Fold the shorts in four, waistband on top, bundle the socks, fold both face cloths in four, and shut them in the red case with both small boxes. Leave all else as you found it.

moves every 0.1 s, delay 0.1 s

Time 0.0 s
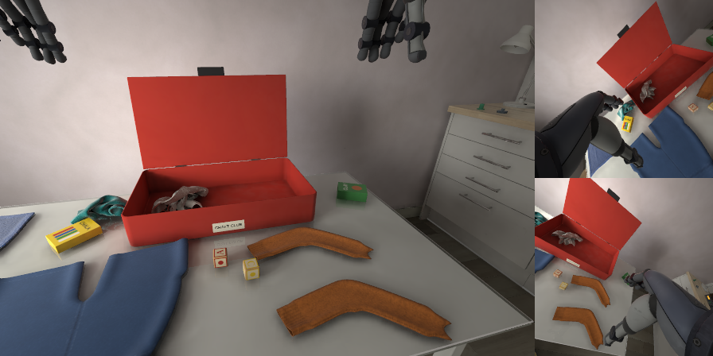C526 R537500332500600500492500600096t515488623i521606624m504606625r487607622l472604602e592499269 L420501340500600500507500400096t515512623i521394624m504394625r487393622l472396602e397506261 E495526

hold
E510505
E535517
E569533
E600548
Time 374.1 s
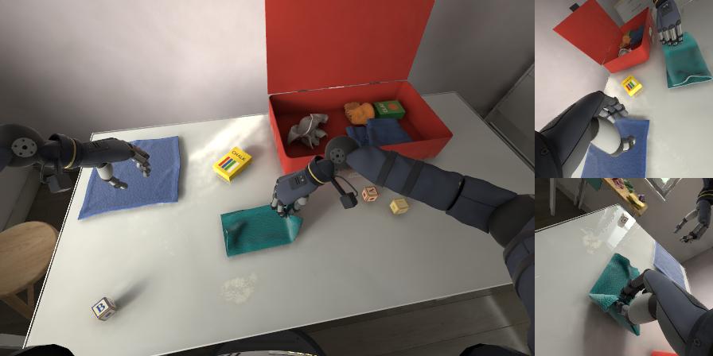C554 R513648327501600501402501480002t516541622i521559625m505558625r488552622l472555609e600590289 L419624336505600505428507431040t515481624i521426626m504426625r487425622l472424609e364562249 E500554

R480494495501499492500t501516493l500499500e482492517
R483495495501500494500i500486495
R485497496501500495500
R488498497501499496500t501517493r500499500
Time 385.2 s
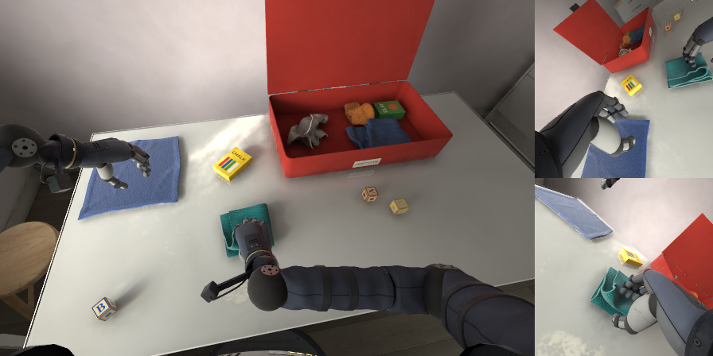C554 R486657308493597525474474593040t515519624i521574625m504574625r487575622l472577609e578619271 L419624336505600505428507431040t515481624i521426626m504426625r487425622l472424609e364562249 E500554

R500501500500501500500
hold
hold
hold
R500502500
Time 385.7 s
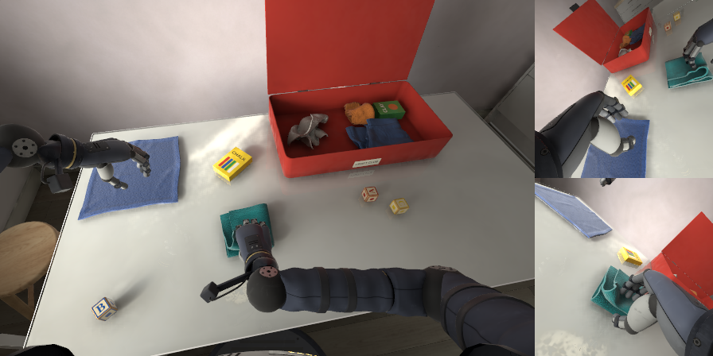C554 R486658308493597525475474593040t515519624i521574625m504574625r487575622l472577609e577620270 L419624336505600505428507431040t515481624i521426626m504426625r487425622l472424609e364562249 E500554

R500504499
R500505499
R500505500
R500505501
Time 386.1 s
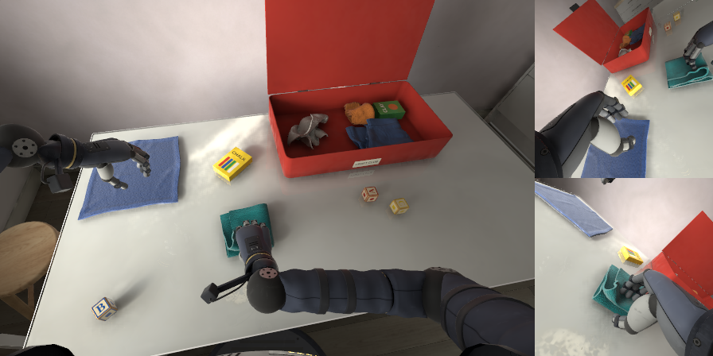C554 R486659307493597525475474593040t515519624i521574625m504574625r487575622l472577609e577620270 L419624336505600505428507431040t515481624i521426626m504426625r487425622l472424609e364562249 E500554

R500504501
R500504501
R500504501m500501500
R500504501
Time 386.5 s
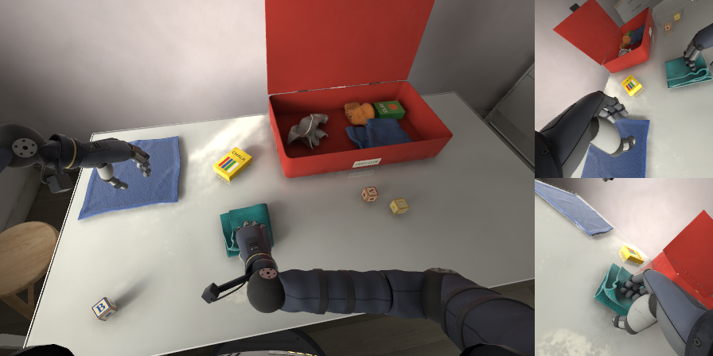C554 R486661308493596525475474593039t515519624i521574625m504574625r487575622l472577609e577620270 L419624336505600505428507431040t515481624i521426626m504426625r487425622l472424609e364562250 E500554

Ri500501500
hold
Rt501502500i500498500m500498500r500498500l500498500
R501504500t501504500i500498500m500499500r500495500l500495500
R501504499t501509499i500496500m500498500r500495500l500495500
R501504498t501513498i500493499m500496499r500496500l500496500
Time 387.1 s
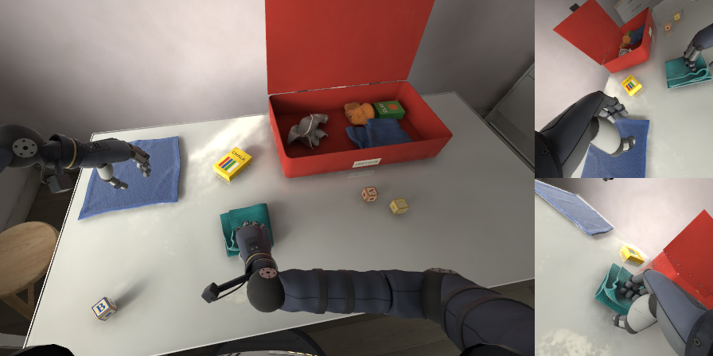C554 R486661308493597525475474593036t515522624i521573625m504573625r487572622l472573609e577621270 L419624336505600505428507431040t515481624i521426626m504426625r487425622l472424609e364562250 E500554

R501504498r500496500l500497500
R502503497t501511497i499492498m500495499r500496500l500497500
R502504497t501508498i499492499m500495500r500496500l500496500
R501505497t500507498
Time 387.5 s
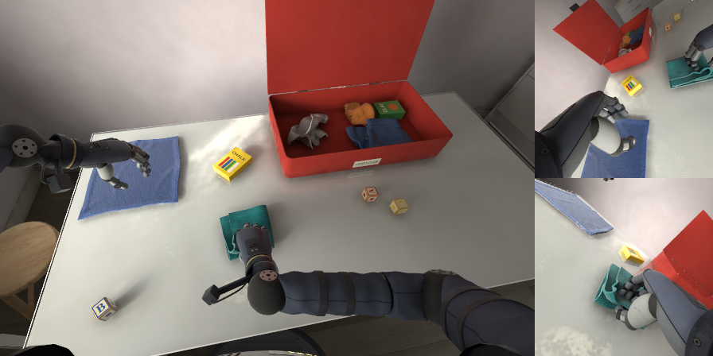C554 R486661307493596526475473593018t516535621i521567624m504569624r487568622l472569609e577621269 L419624336505600505428507431040t515481624i521426626m504426625r487425622l472424609e364562249 E500554

R501505497i500494499m500496500r500497500l500497500
R501505497t500504500i500494499m500496500r500496500l500497500
R502506497t500504500i500493499m500496500
R502506496m500496500r500497500l500498500
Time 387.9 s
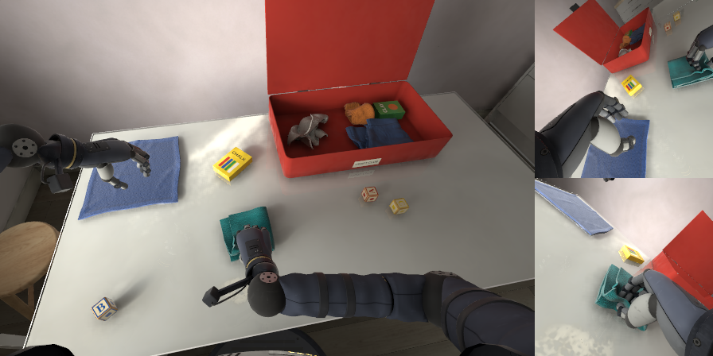C554 R486661307493596526475473593010t516540621i521564624m504566624r487564622l472565609e577621269 L419624336505600505428507431040t515481624i521426626m504426625r487425622l472424609e364562250 E500554

Rt500505498i500493498m500495499r500497500l500497500
R502507496i500492498r500496500
R502507496t501505498l500498500
R502507496
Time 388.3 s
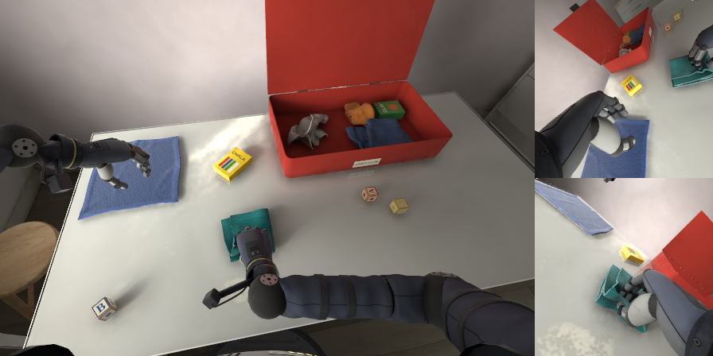C554 R486661306493596527475472593007t516541621i521563624m504564624r487562622l472562609e578621268 L419624336505600505428507431040t515481624i521426626m504426625r487425622l472424609e364562250 E500554

R502507496
hold
R502506497m500496500l500499500
hold
hold
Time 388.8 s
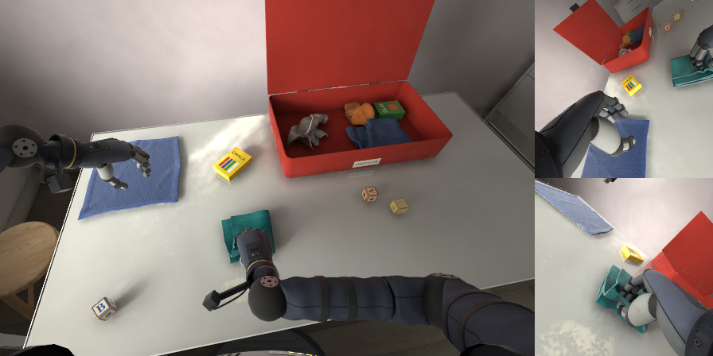C554 R486661306493596527475472593007t516541621i521563625m504563624r487561622l472561609e578621268 L419624336505600505428507431040t515481624i521426626m504426625r487425622l472424609e364562250 E500554

Rt500505499i500492498r500498500
Rm501496499
Rl500499500
Rt501506498m500495499r501498499
Ri499492498
R500501499499500500500t500504498i499493498m500496499
R501503498t500498501i500497499m500499500r500502500l500503501
R501505496498500499500t499485503i500507500m500507500r500510500l500510501
R501503495t499482503i500510501m500509501l500510500
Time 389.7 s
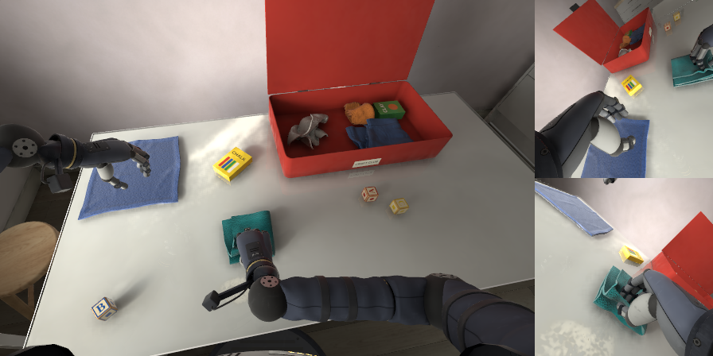C554 R486661305492596527475472593006t516541621i521561625m504562625r488559622l472561609e578621267 L419624336505600505428507431040t515481624i521426626m504426625r487425622l472424609e364562249 E500554

R501502493t499481503i500510501m500509501r500512500l501509500
R501501492t500483502i500508501m501507501r500509500l500506500
R501501490499500500500t500485501i500507500m501506500l500504500
R501500489498500500500t500490500i500504500r500501500
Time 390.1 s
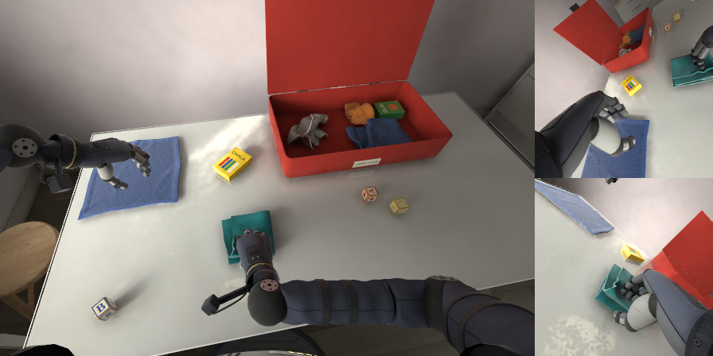C554 R487661303493596526475474593034t515523624i521572625m504572625r488573621l473572610e578622266 L419624336505600505428507431040t515481624i521426626m504426625r487425622l472424609e364562250 E500554

R501500489497500499500
R501499491497500499500t500496500r500498500l500501500
R501499493497500499500t500499500i500499500m500499500
R501499495497500499500t500505500i500498500m499498500
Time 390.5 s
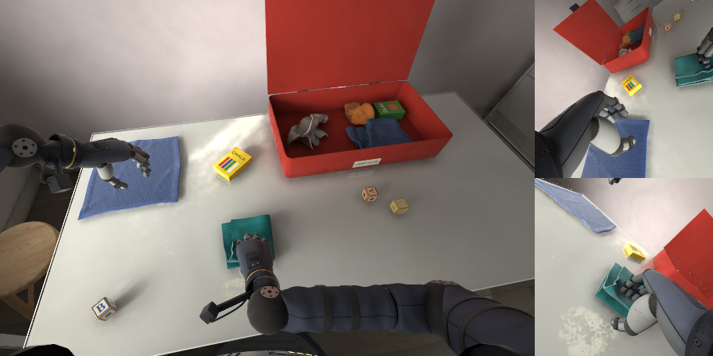C554 R487660298494597522475477594047t515514624i521576625m505576625r488574621l473574609e578623265 L419624336505600505428507431040t515481624i521426626m504426625r487425622l472424609e364562249 E500554

R500499496t500507500i500497500
R500499497498500500500m499498501
R500500498i500498500m500498501
Ri500498500m500498500
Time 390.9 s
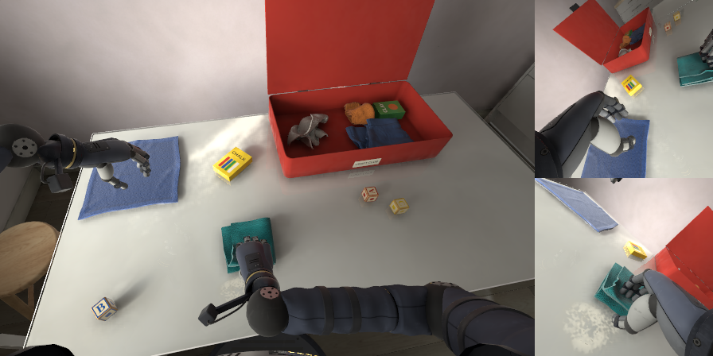C554 R487660296495598519474480595039t515520624i521574625m504574625r488573621l473575609e577623264 L419624336505600505428507431040t515481624i521426626m504426625r487425622l472424609e364562249 E500554

Rt500501500
Rm500498500
Ri501499500
R501499499500499499500t500499500i501500500m501500500r500501500l500501500
R501496499500498500500
R501493500500496500500i500501500m500501499e505495507
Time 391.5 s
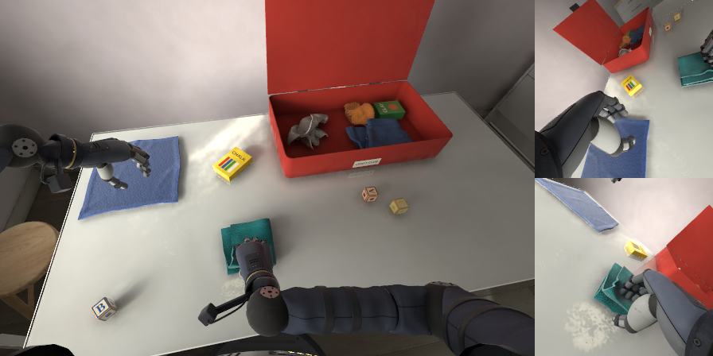C554 R487660296495598519474481595036t515521624i521572625m504572626r488573621l473575609e578623264 L419624336505600505428507431040t515481624i521426626m504426625r487425622l472424609e364562249 E500554

R501490500500495500500e507494509
R501487500501493500500
R502485500501491500500m500501500
R502486501500490500500
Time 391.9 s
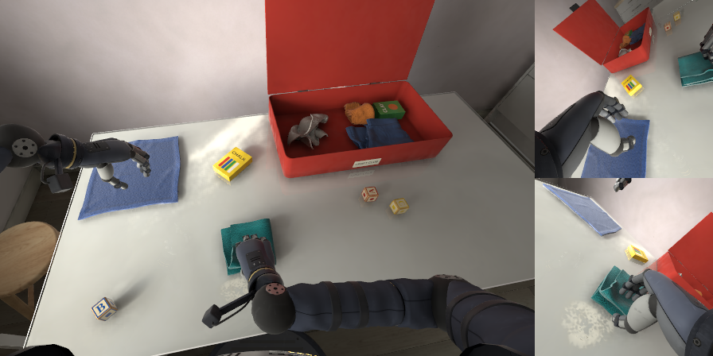C554 R488656296494598519467480592038t515520624i522573625m504573625r488574621l473576609e580621267 L419624336505600505428507431040t515481624i521426626m504426625r487425622l472424609e364562249 E500554

R503488501500489501500
R503490502501487501500
R503492503501486501500
R504493504500487500500
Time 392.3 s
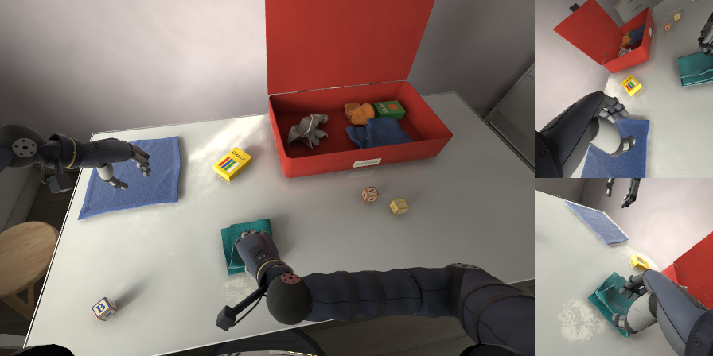C554 R489650296490598518452479585038t515520624i522573625m504573625r488574621l473576609e586616271 L419624336505600505428507431040t515481624i521426626m504426625r487425622l472424609e364562249 E500554

R504494505500487500500e517481514
R504494507500487501500
R504495508500487501500
R504496509500487501500
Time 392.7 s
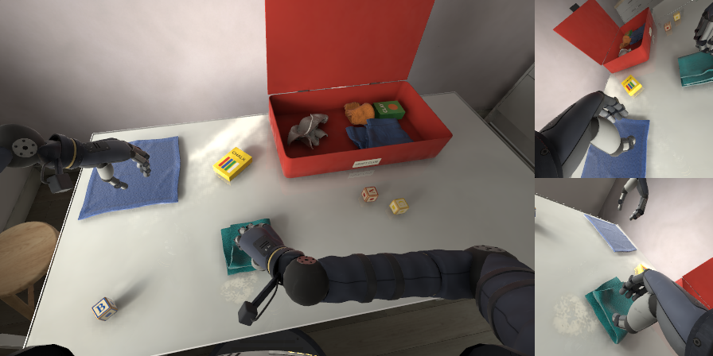C554 R490648299486598517437478574038t515520624i522573625m504573625r488574621l473576609e594609277 L419624336505600505428507431040t515481624i521426626m504426625r487425622l472424609e364562249 E500554

R504496510501487501500
R504497510501487501500
R504497510500487500500
R504497510500487500500
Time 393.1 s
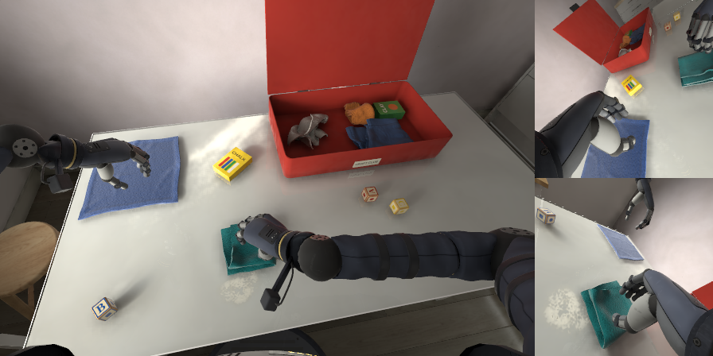C554 R491646302483597515425477562038t515520624i522573625m504573625r488574621l473576609e600600281 L419624336505600505428507431040t515481624i521426626m504426625r487425622l472424609e364562249 E500554

R504498510500487501500
R504499509500487501500
R504499509500487501500
R505499509500487501500
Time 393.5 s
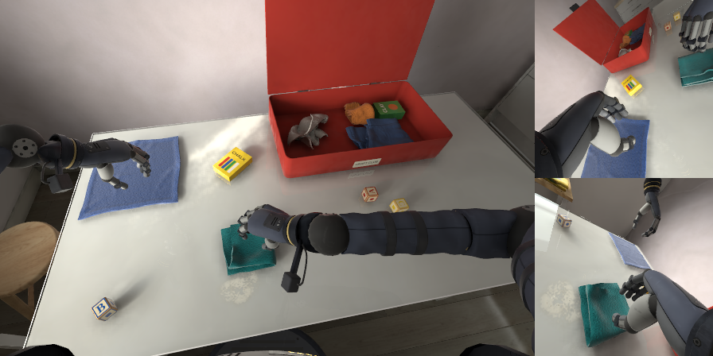C554 R493645306479597511414477544038t515520624i522573625m504573625r488574621l473576609e603591286 L419624336505600505428507431040t515481624i521426626m504426625r487425622l472424609e364562249 E500554

R505500509500487501500e501467519
R505501508500487501500
R504501508500487501500
R505501508500487501500
